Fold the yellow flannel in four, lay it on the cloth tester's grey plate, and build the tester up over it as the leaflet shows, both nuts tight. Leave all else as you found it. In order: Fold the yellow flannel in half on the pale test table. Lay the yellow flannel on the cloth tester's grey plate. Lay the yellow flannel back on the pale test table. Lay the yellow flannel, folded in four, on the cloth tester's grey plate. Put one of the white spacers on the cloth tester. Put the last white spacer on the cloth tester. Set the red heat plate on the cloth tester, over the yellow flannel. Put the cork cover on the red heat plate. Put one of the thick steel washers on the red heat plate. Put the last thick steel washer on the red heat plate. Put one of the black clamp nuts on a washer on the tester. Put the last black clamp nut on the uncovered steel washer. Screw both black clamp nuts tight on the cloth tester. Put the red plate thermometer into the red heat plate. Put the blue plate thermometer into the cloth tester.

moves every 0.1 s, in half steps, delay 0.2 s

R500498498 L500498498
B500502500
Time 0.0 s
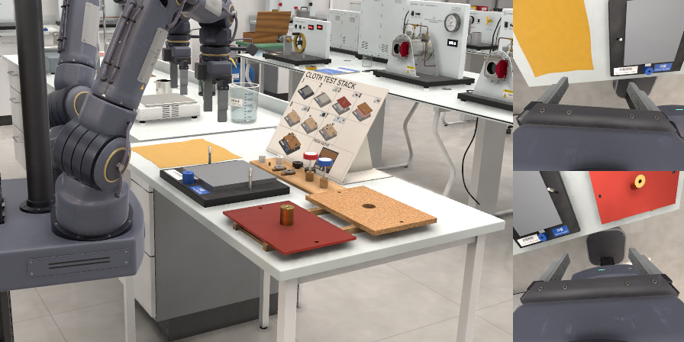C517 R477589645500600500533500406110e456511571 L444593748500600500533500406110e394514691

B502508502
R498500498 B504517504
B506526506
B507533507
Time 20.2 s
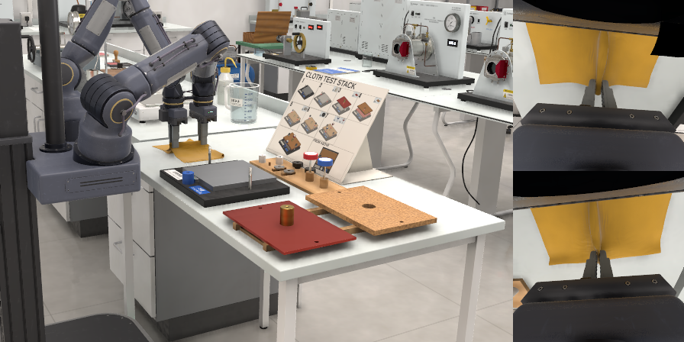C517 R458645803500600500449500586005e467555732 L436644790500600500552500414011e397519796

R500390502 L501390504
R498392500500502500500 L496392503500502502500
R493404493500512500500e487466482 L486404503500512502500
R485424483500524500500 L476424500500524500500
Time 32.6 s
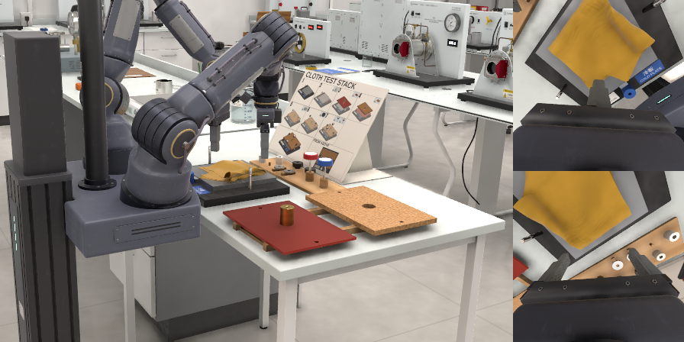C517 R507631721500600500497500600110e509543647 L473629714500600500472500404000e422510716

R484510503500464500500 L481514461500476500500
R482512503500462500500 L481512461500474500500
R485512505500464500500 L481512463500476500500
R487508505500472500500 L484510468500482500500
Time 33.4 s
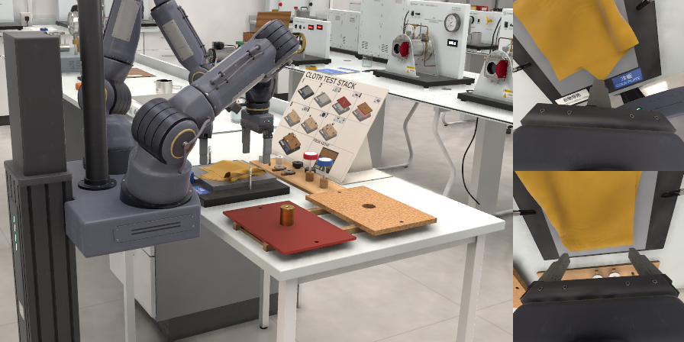C517 R502635723500600500451500587110e510547650 L466634701500600501503501400000e425509707

hold
R500512498500500498500 L497514494
R502524498497500496500 L496530491
R502528498 L497536492
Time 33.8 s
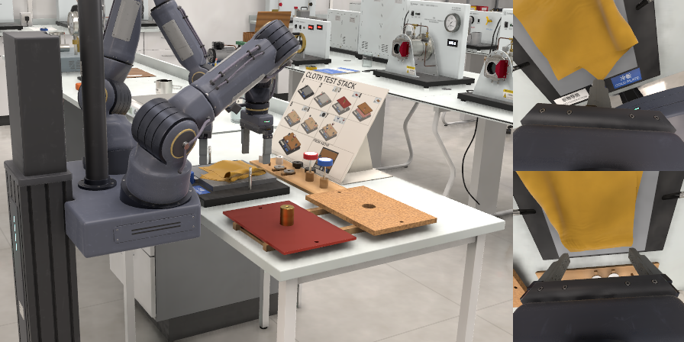C517 R501636723500600500451500587110e510548650 L466634700500600500503500400000e425509707

R500524498 L497530494
R498520498 L495522497
R498512498 L498514498
L500506498
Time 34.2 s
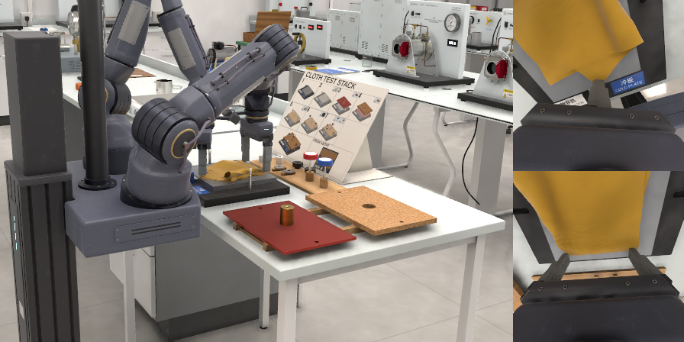C517 R502642723501600499451502587110e510550653 L465642699500600500503500400000e433511705

R500502498
hold
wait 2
L495500507502504500500
L493500516502508500500
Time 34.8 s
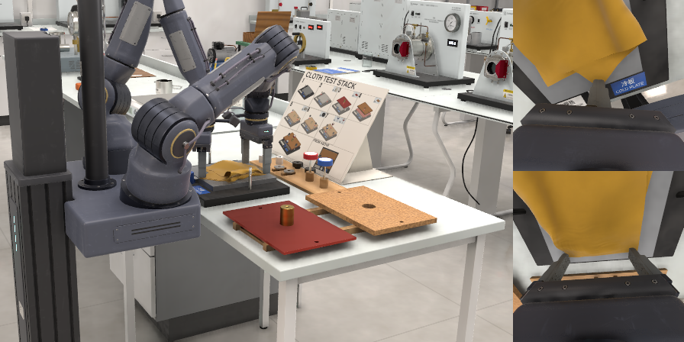C517 R502643723501600499451501587110e510551653 L465643699500600500503500400000e436512705

L491500520500510500500
L491500520500510500500
L492500522500510500500
L492500522500510500500
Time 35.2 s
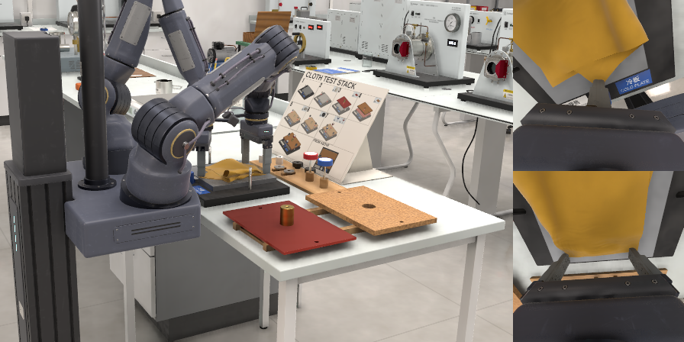C517 R502643723501600499451501587110e510551653 L464643702500600500498500400000e434512707

L492500522500512500500
L494500521500512500500
L493500520502510500500
L495500517502508500500
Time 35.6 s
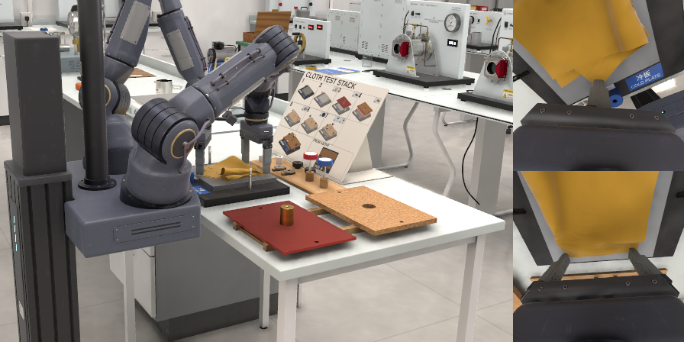C517 R502643723501600499451501587110e510551653 L463643707500600500490500401000e433512711

L496500511
hold
hold
hold
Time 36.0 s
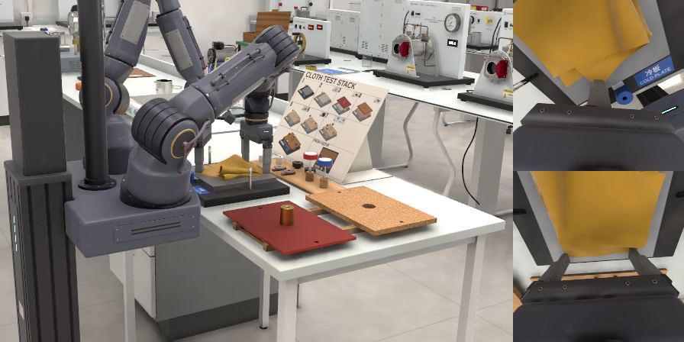C517 R502643723501600499451501587110e510551653 L462643710501600500484500401000e431512713

L497500507500506500500
L497500517500510500500
L498500521500512500500
L500500520500512500500
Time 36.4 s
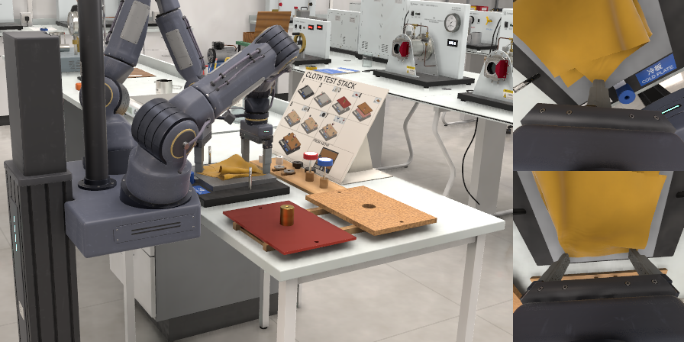C517 R502643723501600499451501587110e510551653 L462643711501600500481500402000e431512714

L500500522500512500500
L500500522502512500500
L500500520502512500500
L501498516500510500500
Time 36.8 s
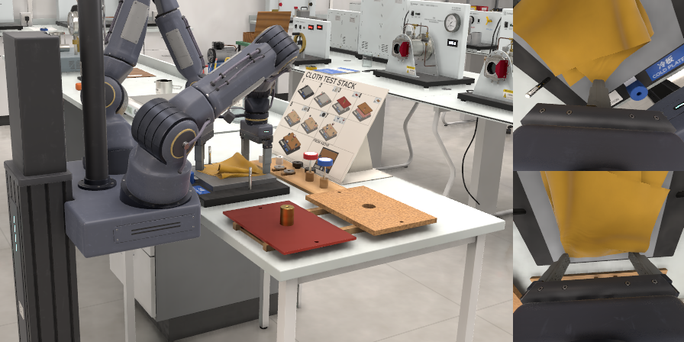C517 R502643723501600499451501587110e510551653 L462643716501600500473500404000e429513718

L500484510
L501468504500504500526
L505462503502508500500
L508466509500516500500
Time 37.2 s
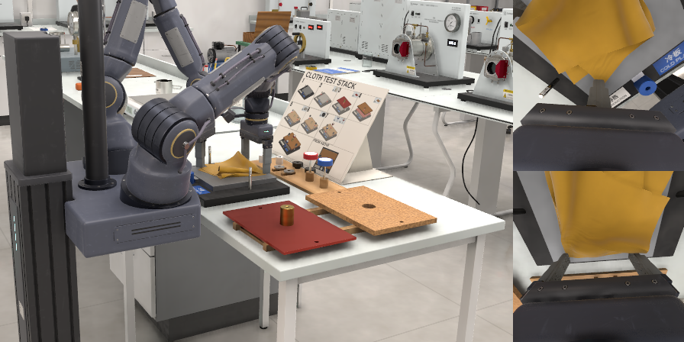C517 R502643723501600499451501587110e510551653 L462641720501600500467500406000e427513720

L513476514500526500500
L516482521500534500500
L518486521500534502500
L518486523502534500500
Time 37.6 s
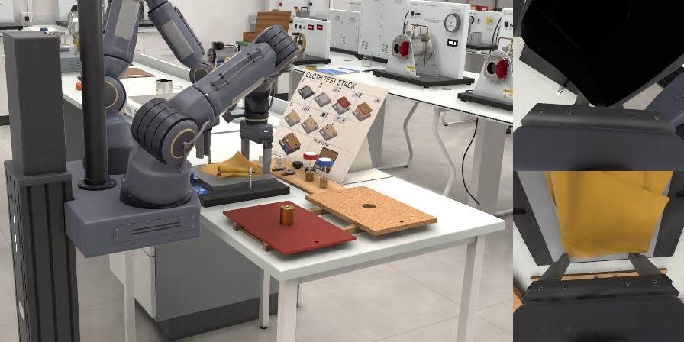C517 R502643723501600499451501587110e510551653 L465634722501600500453501412026e420511721

L513490518502528500500
L508492511500518500500
L505496503500510500500
hold
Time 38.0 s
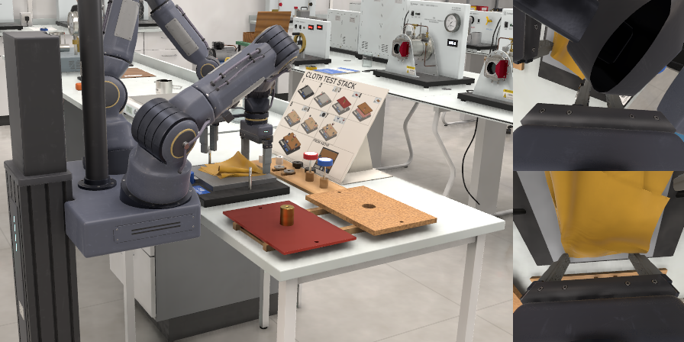C517 R502643723501600499451501587110e510551653 L468632727500600500435501424026e419512724

hold
hold
L497502496500490500518
L493506495500482500500
L490512492498472500500
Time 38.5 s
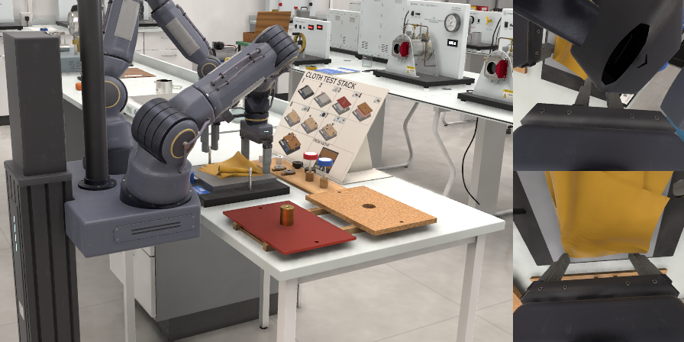C517 R502643723501600499451501587110e510551653 L469632727500600500433501426026e419512724

L488514488498464500500
L488514488498462500500
L486514488498462502500
L488514490498464502500
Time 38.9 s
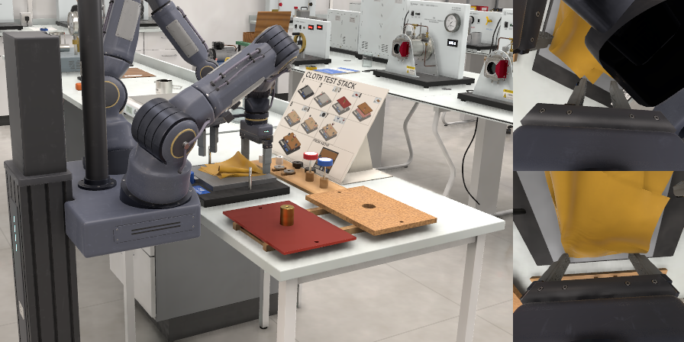C517 R502643723501600499451501587110e510551653 L467634726500600499448500415044e420512724

L490516492500470500500
L493524493500482500500
L495530495500492500500
L498526498
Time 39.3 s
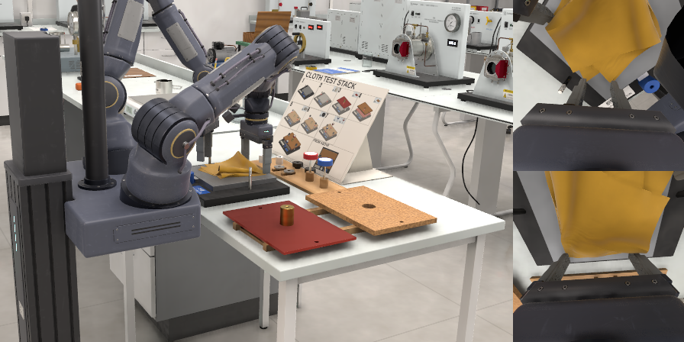C517 R502643723501600499451501587110e510551653 L465638724500600498472498404044e423513722

L500516498
L500506498500500500500
hold
hold
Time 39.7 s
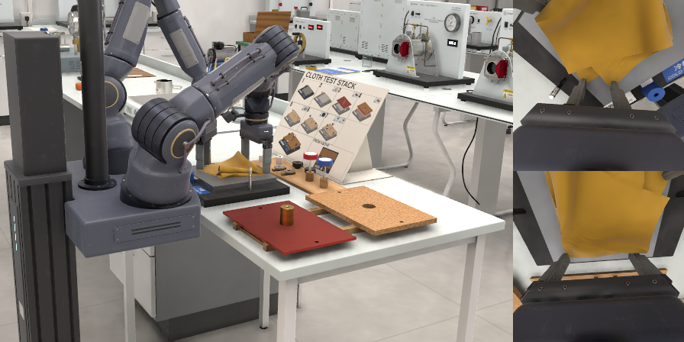C517 R502643723501600499451501587110e510551653 L464643724500600498476498403044e428515723

L497504496500498500493
L497504494500496500490
L497504492498494500490
L497504492498494500490
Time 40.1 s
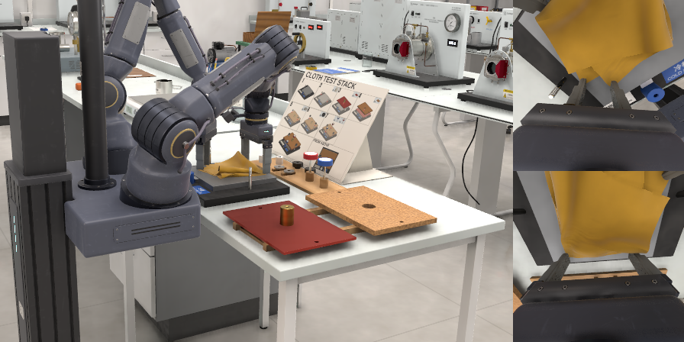C517 R502643723501600499451501587110e510551653 L464643724500600498477498403043e428515723

L497504492498494500490
L495504493498494502490
L494504491498494502490
L494504491498494502500
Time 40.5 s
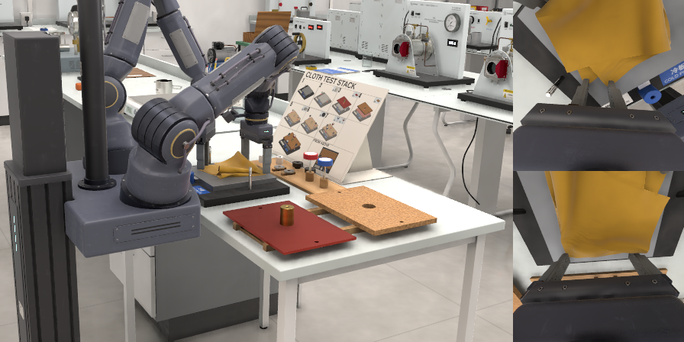C517 R502643723501600499451501587110e510551653 L464643723500600497482498402034e428514723

L494504491498494500490
L494504491496496501490
L495504493496496503490
L495504495498496502493
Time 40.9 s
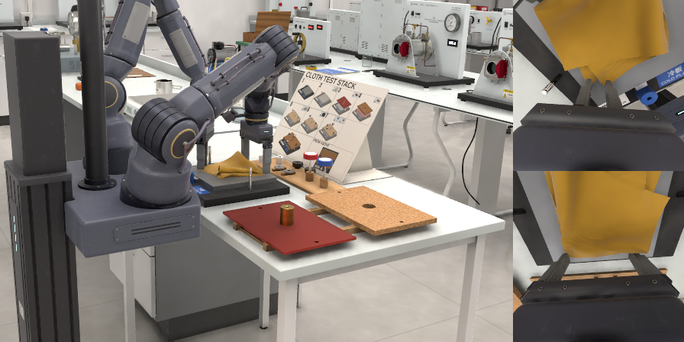C517 R502643723501600499451501587110e510551653 L463643722500600497486497401023e428514722

hold
hold
hold
L497504496
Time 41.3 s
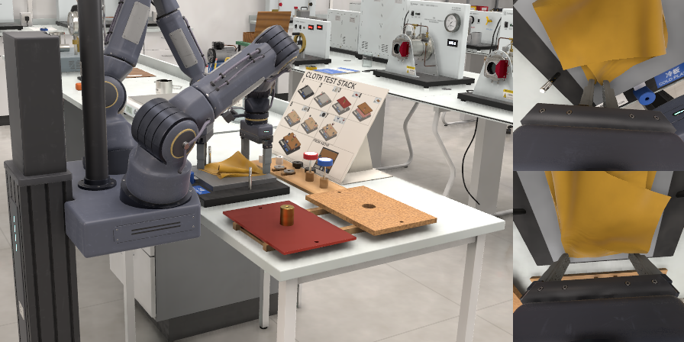C517 R502643723501600499451501587110e510551653 L463643721500600496488496401010e428514722

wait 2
L497488496
L497472496498502500514
L500464500500506500500
L501464504500512500500
